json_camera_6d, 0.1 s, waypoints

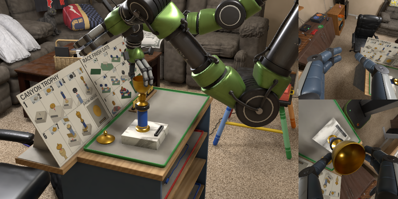R -29 -61 1519, 25 97 4, 50 -9 -86, 76, tips 0 -47 145, 12 46 147, -12 46 147. L -164 -139 1007, -80 46 39, 20 -41 89, 32, tips 0 25 146, 12 -24 147, -12 -24 147. Base. Camera 1614, -1 -91 -41
{"right": {"position": [-0.029, -0.061, 1.519], "rotation": [0.829, -0.234, 0.509, 0.503, -0.089, -0.860], "gripper": 0.076, "thumb": [0.000, -0.047, 0.145], "index": [0.012, 0.046, 0.147], "middle": [-0.012, 0.046, 0.147]}, "left": {"position": [-0.164, -0.139, 1.007], "rotation": [-0.571, -0.789, -0.228, 0.204, -0.406, 0.891], "gripper": 0.032, "thumb": [0.000, 0.025, 0.146], "index": [0.012, -0.024, 0.147], "middle": [-0.012, -0.024, 0.147]}, "base": [0.000, 0.000, 0.000]}

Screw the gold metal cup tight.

{"right": {"position": [-0.029, -0.061, 1.518], "rotation": [0.749, -0.275, 0.602, 0.597, -0.112, -0.794], "gripper": 0.076, "thumb": [0.000, -0.047, 0.145], "index": [0.012, 0.046, 0.147], "middle": [-0.012, 0.046, 0.147]}, "left": {"position": [-0.163, -0.140, 1.008], "rotation": [-0.571, -0.789, -0.228, 0.204, -0.405, 0.891], "gripper": 0.032, "thumb": [0.000, 0.025, 0.146], "index": [0.012, -0.025, 0.146], "middle": [-0.012, -0.024, 0.146]}, "base": [0.000, 0.001, 0.000]}
